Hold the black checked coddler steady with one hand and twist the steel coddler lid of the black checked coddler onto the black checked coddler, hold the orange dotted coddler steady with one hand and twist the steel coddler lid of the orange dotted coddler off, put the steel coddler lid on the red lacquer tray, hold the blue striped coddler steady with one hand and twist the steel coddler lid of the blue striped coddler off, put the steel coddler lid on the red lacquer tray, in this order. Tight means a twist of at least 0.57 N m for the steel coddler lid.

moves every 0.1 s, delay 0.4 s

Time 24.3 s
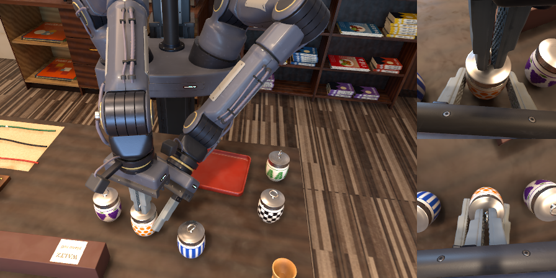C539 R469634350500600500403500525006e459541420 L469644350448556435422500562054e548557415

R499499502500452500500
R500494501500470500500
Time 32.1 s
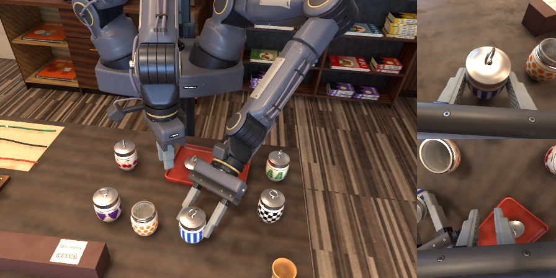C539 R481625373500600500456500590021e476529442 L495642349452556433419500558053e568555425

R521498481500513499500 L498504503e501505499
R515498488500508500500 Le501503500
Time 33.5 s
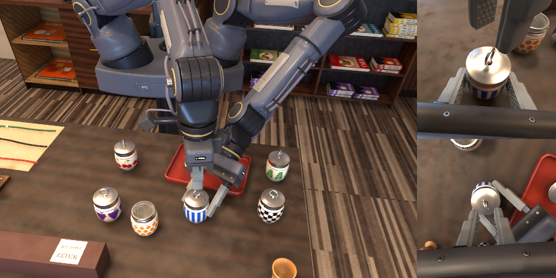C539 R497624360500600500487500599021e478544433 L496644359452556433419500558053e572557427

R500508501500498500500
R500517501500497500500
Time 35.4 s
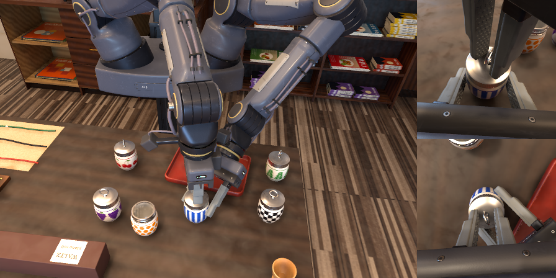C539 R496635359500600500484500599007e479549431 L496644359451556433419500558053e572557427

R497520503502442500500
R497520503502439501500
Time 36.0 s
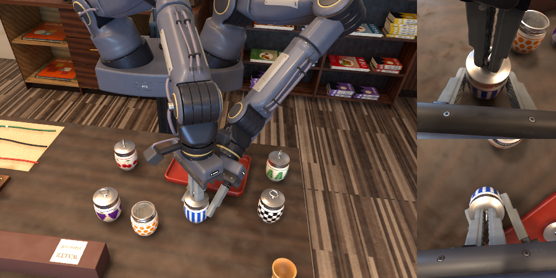C539 R497635359500600500421500561007e477548429 L496644359453555431417500556053e572557427

R498516502502434500500 L498502500
R498514502502437500500
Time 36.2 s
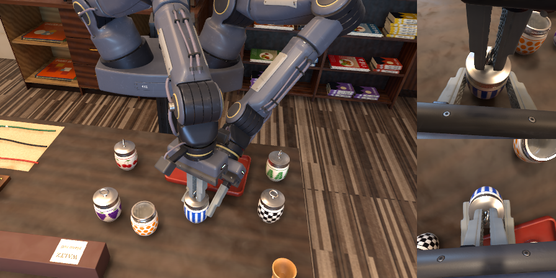C539 R497635359500600500405500533008e475547428 L496644359453556431417500556053e571557427

R499511502501442500500 L498501500
R499508502501445500500 L499501501
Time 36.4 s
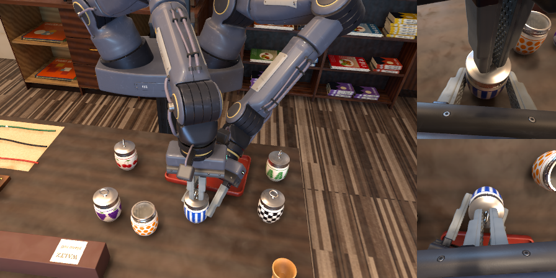C539 R496635359500600500401500487008e473546427 L496644359453556432418500557053e572557427

R499505502500446500500e494499495
R499503502500447499500e493497496
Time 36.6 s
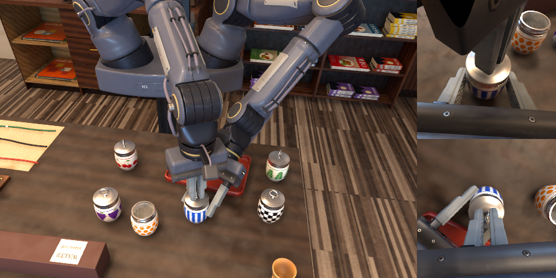C539 R496635359499600500424500435008e470545426 L496644359452556432418499557053e572557427

R499501502500447499500 L499500501
R499500502500447500500
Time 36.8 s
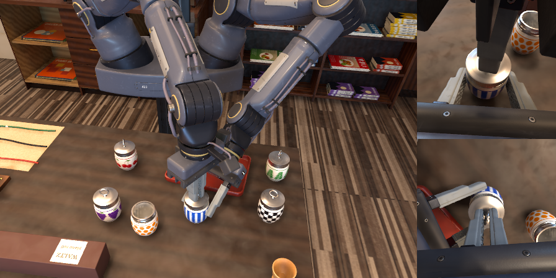C539 R496635359499600500447500415007e468544425 L496644359452556432418500557053e572557427

R500500502500447500500
R500500502500447500500
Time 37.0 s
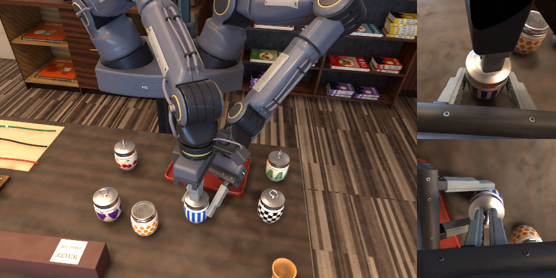C539 R496634359500600500491500400006e467543424 L496644359452555432418500558053e572557427

R500500502500448500500
R499499502500451500500e493501495
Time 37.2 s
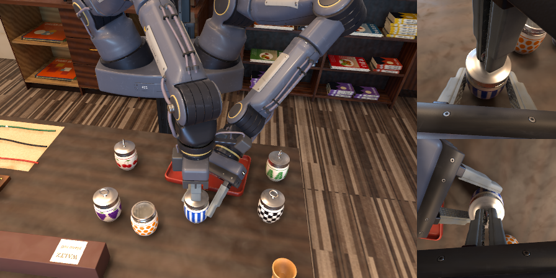C539 R496634359500600500519500402005e465542423 L496644359452556432419500558053e572557428

R499494502501469500500
R499489502
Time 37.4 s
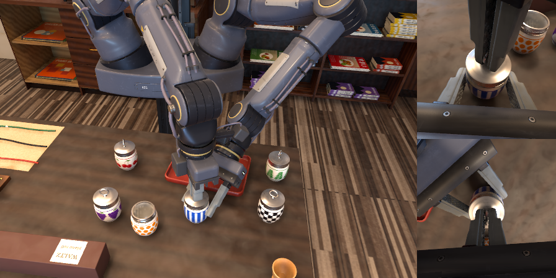C539 R496634359500600500554500416005e463541422 L496644359452556432419500558053e572557428

R499491501
R499496501
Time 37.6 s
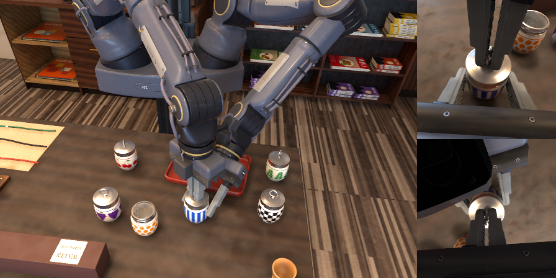C539 R496634359500600499581500442005e461541421 L496644359452556433419500558053e572557428

hold
hold
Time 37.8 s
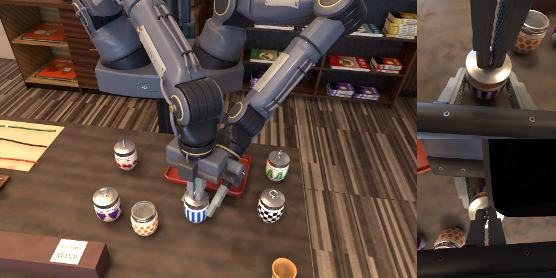C539 R496632360499600500591501458005e460541421 L496644359452556433419500558053e572557428

L499500501500500500521
hold
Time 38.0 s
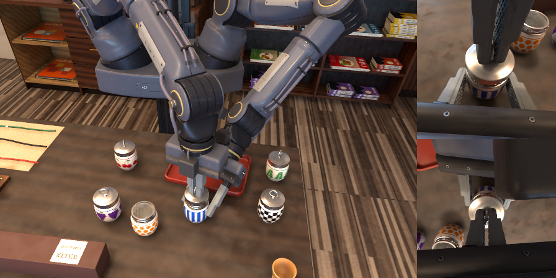C539 R496631360500600500591501458005e460540421 L496644359452556433419500558053e572557428

hold
L499500500
hold
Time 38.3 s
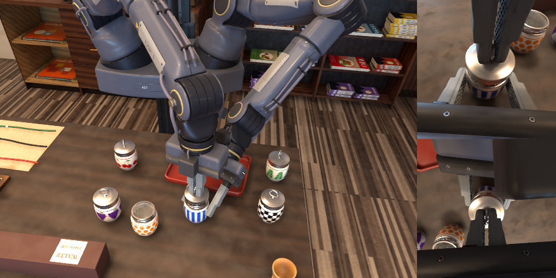C539 R496631360500600500591501458005e460540421 L496644359451556433419500558054e572557428

hold
hold
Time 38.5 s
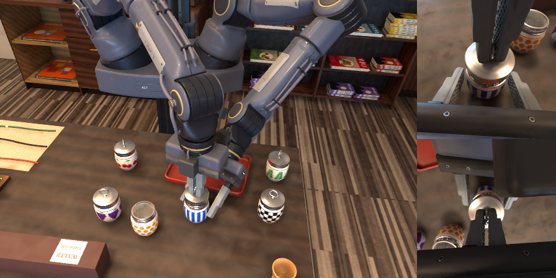C539 R496631359500600500591501458005e460540421 L496645359451556433419500558074e572557428

hold
hold
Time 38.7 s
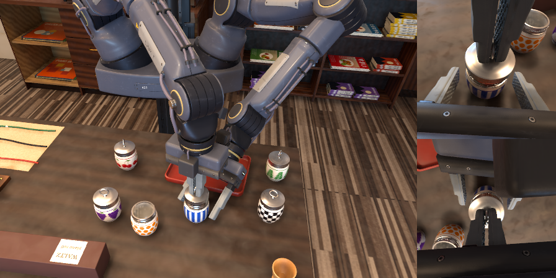C539 R496631359500600500591501458005e460540421 L496645359451556433419500558074e572557427

hold
L500498502
L504493508
R499498501 L510488515
R500491503 L520482522
R502485507 L530476526
R507484520 L541473528
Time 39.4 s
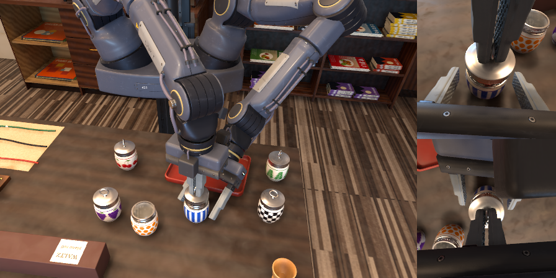C539 R496632359500600500591501458005e460540421 L496644359451556433419500558074e573556428

R512489533 L548474527
R517495544 L554474525
